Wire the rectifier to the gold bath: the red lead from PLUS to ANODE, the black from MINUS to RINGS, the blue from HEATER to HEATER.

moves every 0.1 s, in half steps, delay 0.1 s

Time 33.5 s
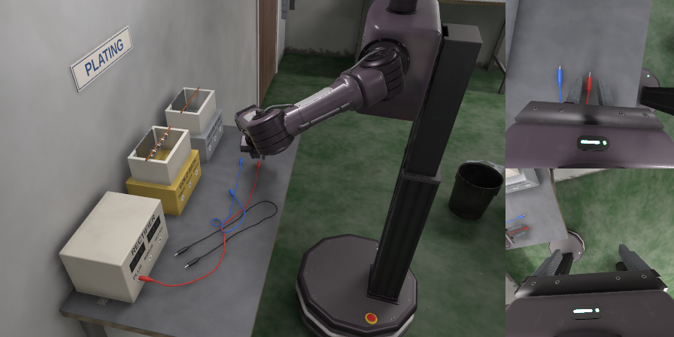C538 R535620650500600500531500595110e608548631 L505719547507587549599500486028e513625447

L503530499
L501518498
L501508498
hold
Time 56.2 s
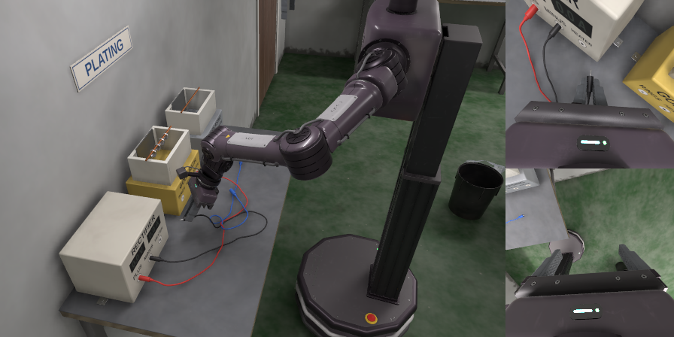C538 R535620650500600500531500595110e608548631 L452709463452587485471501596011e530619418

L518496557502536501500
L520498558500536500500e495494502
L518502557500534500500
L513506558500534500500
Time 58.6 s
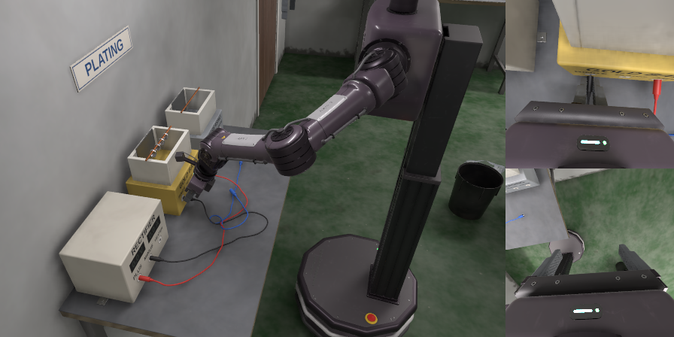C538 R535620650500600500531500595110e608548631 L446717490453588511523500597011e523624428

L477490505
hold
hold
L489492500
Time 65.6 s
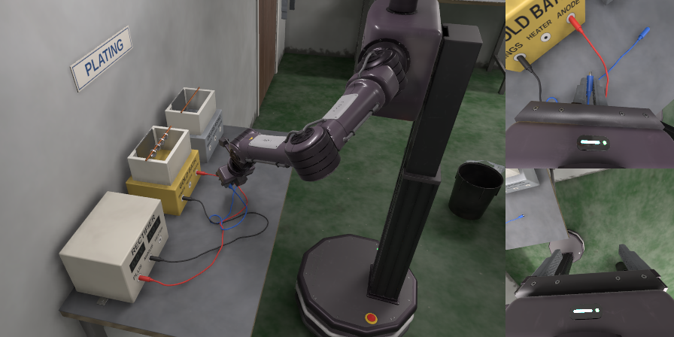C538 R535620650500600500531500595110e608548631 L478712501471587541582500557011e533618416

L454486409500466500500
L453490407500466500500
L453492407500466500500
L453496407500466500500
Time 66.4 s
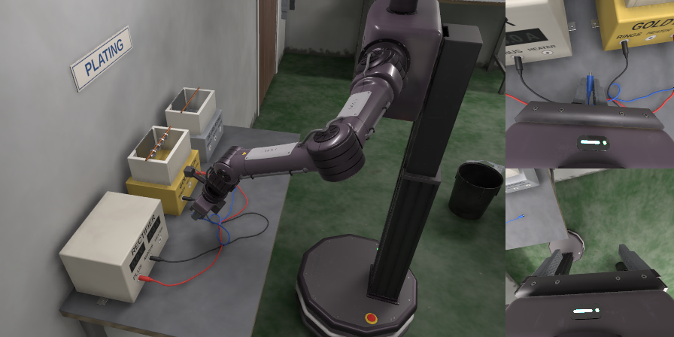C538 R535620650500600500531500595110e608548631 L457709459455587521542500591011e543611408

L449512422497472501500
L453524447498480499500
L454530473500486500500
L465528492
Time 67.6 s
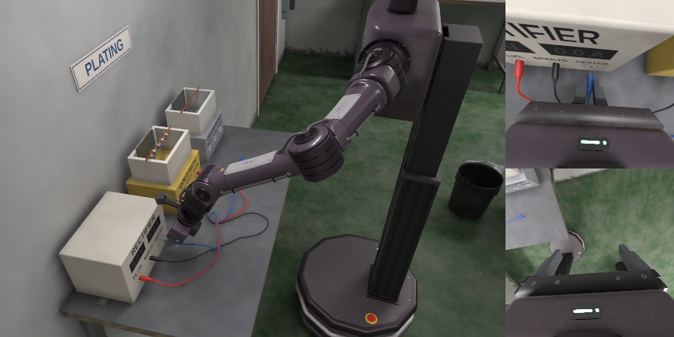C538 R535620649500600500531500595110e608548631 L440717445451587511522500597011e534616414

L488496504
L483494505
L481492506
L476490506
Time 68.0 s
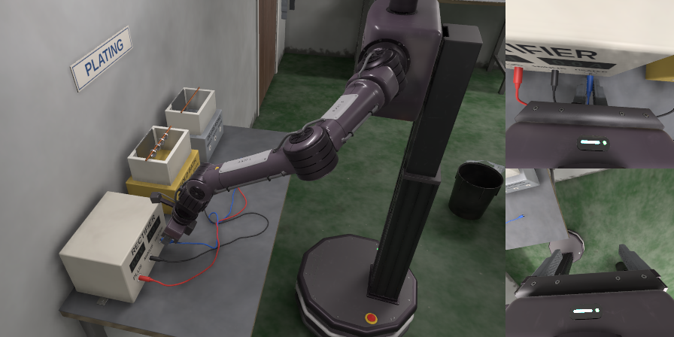C538 R535620649500600500531500595110e608548631 L437717445452587511523500597011e532617416

L474490508501498504500
L476490506
hold
hold
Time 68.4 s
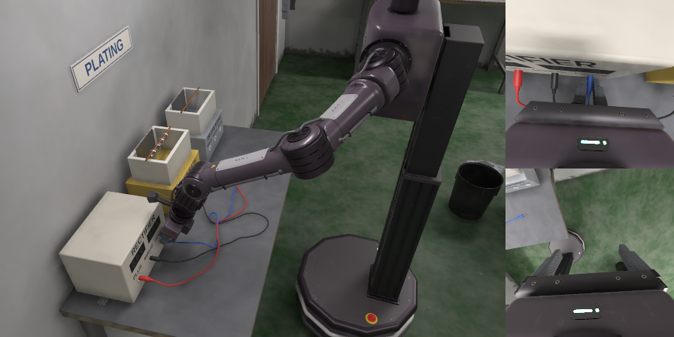C538 R535620649500600500531500595110e608548631 L436717446454588511522500598011e530618418

L489492502
L497494501
L502496501
L504496501501500504517
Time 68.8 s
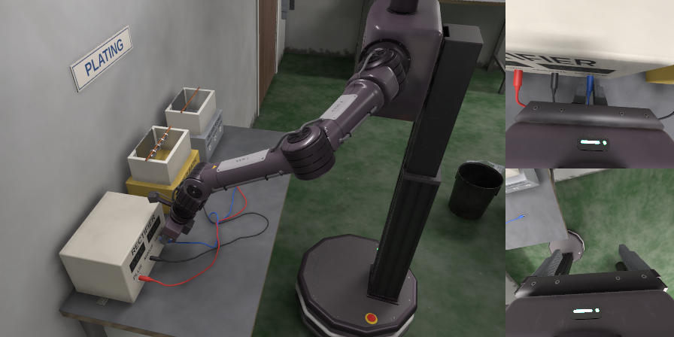C538 R535620650500600500531500595110e608548631 L436717446452587511522500598011e531618418

L504496501
L504496501
hold
hold
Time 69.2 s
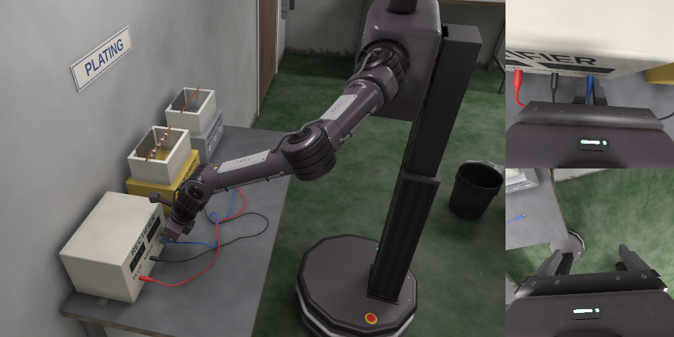C538 R535620649500600500532500595110e608548631 L436717446451587511522500598015e532618417

hold
hold
hold
hold
L511490500
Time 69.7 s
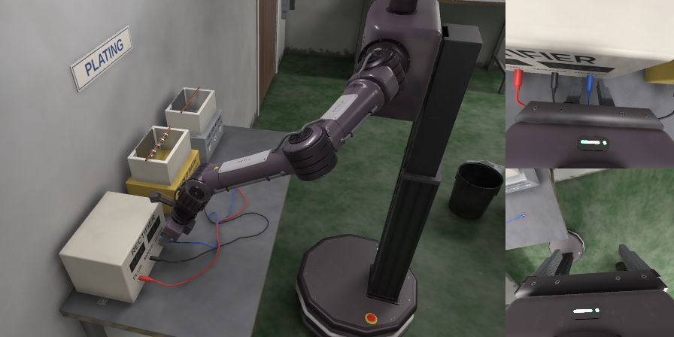C538 R535620649500600500531500595110e608548631 L436717446451586511522500598028e532618417

L522478499500502500500
L535464510500506500500
L548458528500512500500
L548468557500522500500
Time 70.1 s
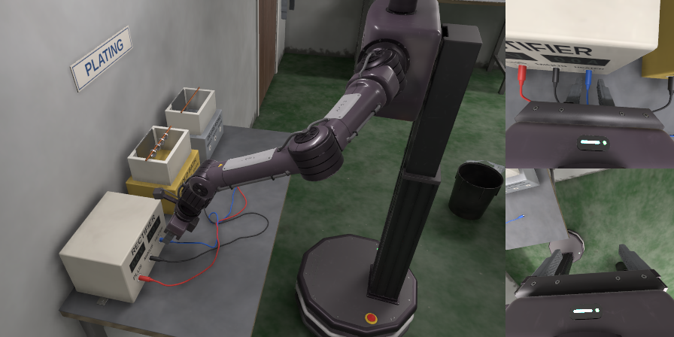C538 R535620649500600500531500595110e608548631 L440713446451587512524500597028e535615413

L543486583500530500500
L539496594500534500500
L538498596501536498500e483498511
L541496595501534498500e480502514
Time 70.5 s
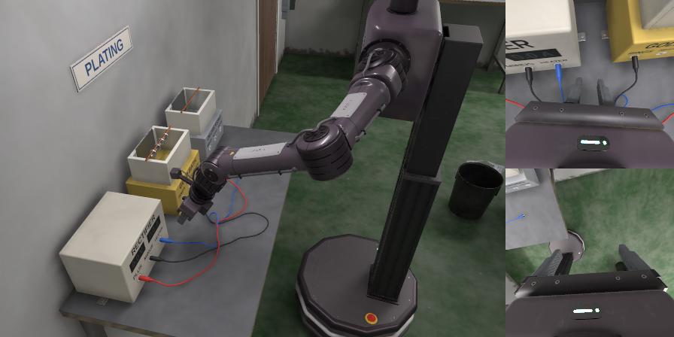C538 R535620650500600500532500595110e608548631 L450708462455587521544501590028e538613411

L541494595502534501500e482508515
L543498594500534500500
L541500593500534500500
L541500593500534500500
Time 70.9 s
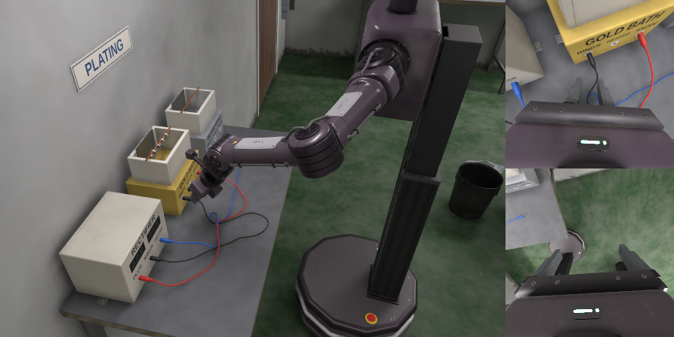C538 R535620649500600500531500595110e608548631 L458708484463587533566500575028e534614414

L541502593500534500500
L541502593500534500500
L542502591500534500500e465512539
L542502591502534501500e463512544
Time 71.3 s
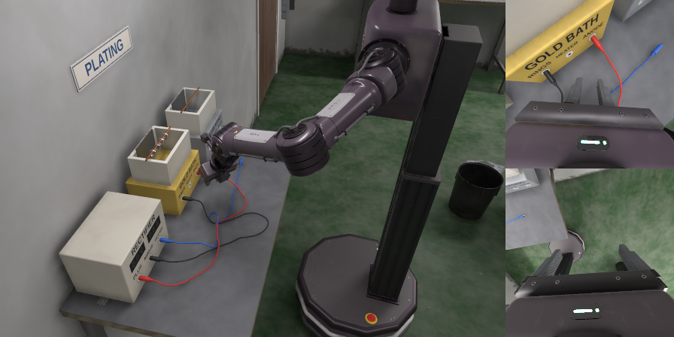C538 R535620650500600500531500595110e608548631 L468709507474587542585500552028e526618423

L542502591500534500500e464516549
L543504589500536500500e463518555
L540504591500534500500e463516561
L543506589500534500500e463514568
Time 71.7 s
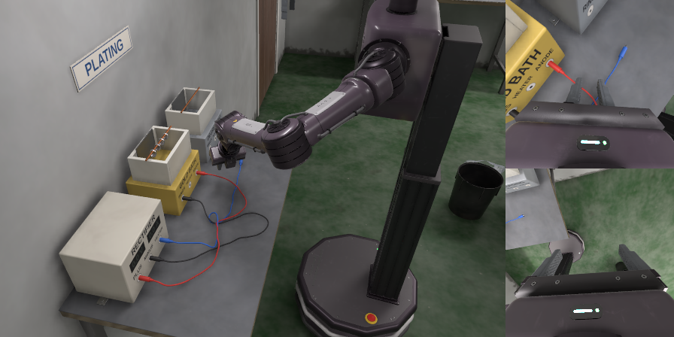C538 R535620650500600500531500595110e608548631 L476710525485587548595500530028e520621431

L541506589500534500500e466512571
L539504582500532500500e471512570
L534502572500526500500e477510564
L525502549500518500500e485506548
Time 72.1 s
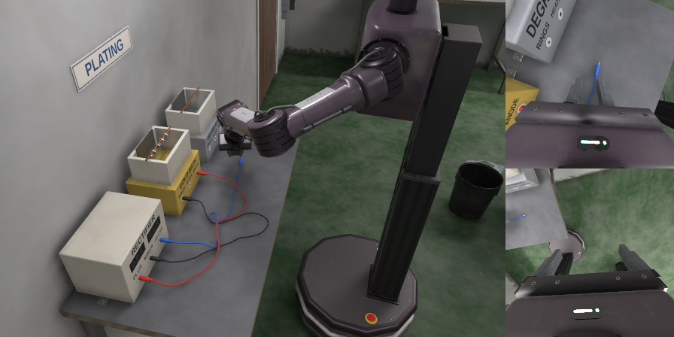C538 R535620650500600500531500595110e609548631 L485711545498587550600500505028e513624446

L518502528500512500500
L509500512
hold
L501498498502500501500
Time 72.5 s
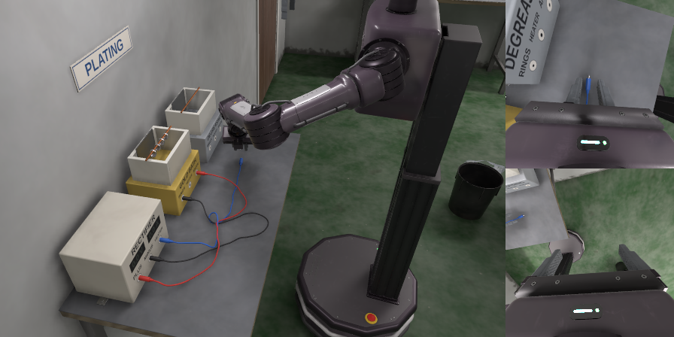C538 R535620650500600500531500595110e609548631 L489712553503587549600500495028e510625453

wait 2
L501498496
hold
L501504498
L501512498
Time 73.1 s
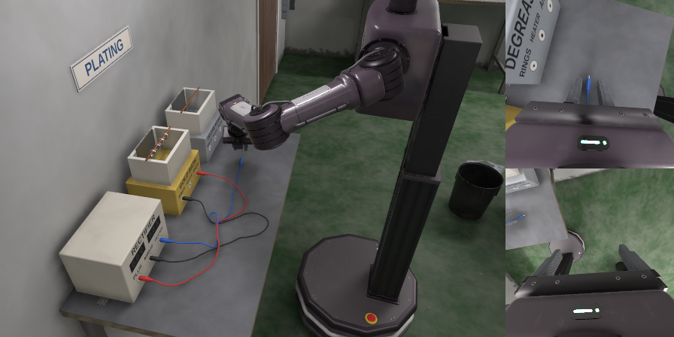C538 R535620650500600500531500595110e609548631 L488712553502587550600500495028e511625452

L501524496
L501538496
L501544498
L501542498
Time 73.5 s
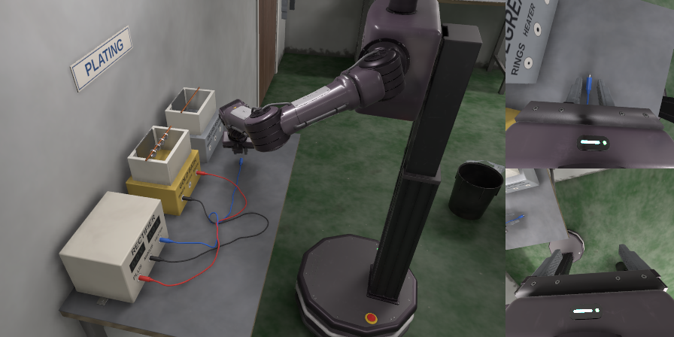C538 R535620650500600500531500595110e609548631 L488718553503587550600500495028e511627454

L501534498
L503524499
L501514498
L501506498500500500500
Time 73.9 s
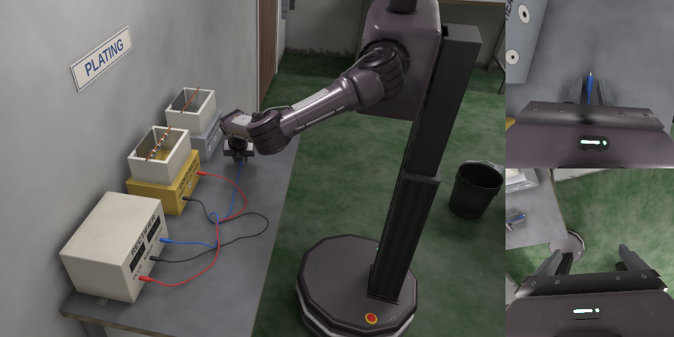C538 R535620650500600500531500595110e609548631 L488726553503587550600500495028e512631456

hold
hold
L503498497500500500472
hold
L501498498
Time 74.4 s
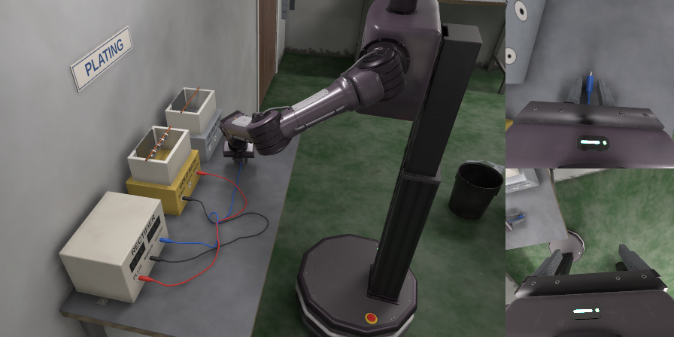C538 R535620650500600500531500595110e609548631 L488727553503587550600500495028e512632456

hold
hold
hold
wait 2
L503486499
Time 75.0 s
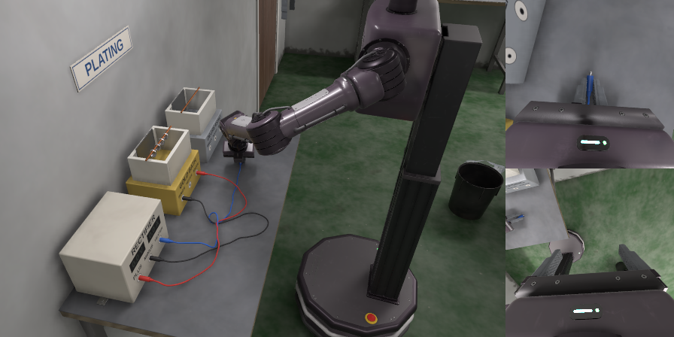C538 R535620650500600500531500595110e609548631 L488727553503587550600500495011e512632456

L501468496
L496444492500496500500e493472485
L493430485500490500500e494466475
L487440472500478500500e503476463
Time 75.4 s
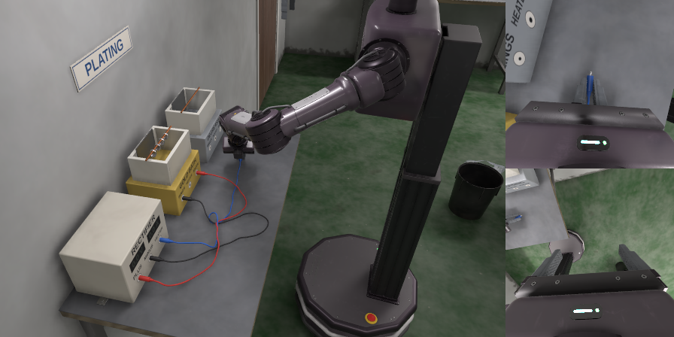C538 R535620650500600500531500595110e609548631 L488720553502587550600500496011e511628454

L480460461500468500500e510488459
L477476458500464500500e514496460
L477488458500464500500e512494466
L477492458502464501500
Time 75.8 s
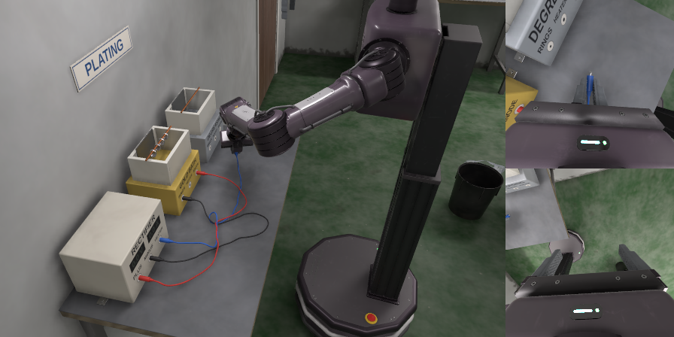C538 R535620650500600500531500595110e609548631 L483710544489587549598500521011e514624442

L476492455500464500500
L477494456500464500500
L479496457500466500500
L477496456500466500500
